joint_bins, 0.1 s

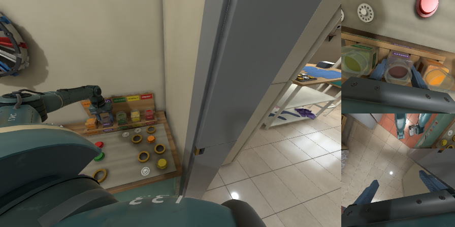R joints -21 134 55 105 137 -99 48, 349 -229 1291, 0 0 -100, 0 100 0, 110. L joints 61 77 -81 56 96 -71 20, 379 656 883, -1 0 -100, -68 74 1, 58. Torso joints 454. Base. Head 29 40. Camera 104 41 1391, 67 36 -65, 48 -88 0

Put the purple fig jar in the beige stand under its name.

128 128 128 128 128 128 128 255 128 128 128 128 128 128 128 165 128 128 128 128 128 128
